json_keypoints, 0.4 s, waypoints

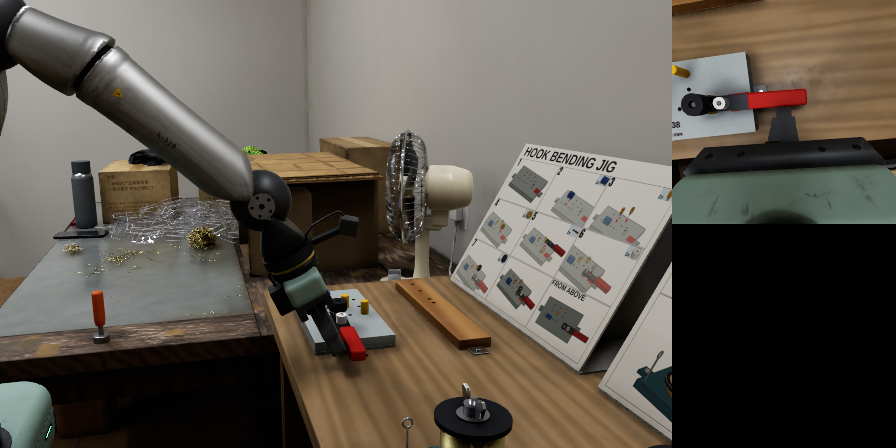R 548 -31 35, 42 -1 -91, -4 -100 -1, 0. Base. Camera 376 -798 374, 22 95 -21, 97 -23 -1
{"arm": {"points": [498.4, -30.1, 143.9, 548.8, -21.0, 34.9, 548.1, -41.0, 34.7]}, "base": [0.0, 0.0, 0.000]}

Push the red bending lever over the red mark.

{"arm": {"points": [505.3, -32.3, 143.8, 556.1, -22.5, 35.1, 556.1, -42.5, 35.1]}, "base": [-0.2, 0.0, 0.000]}
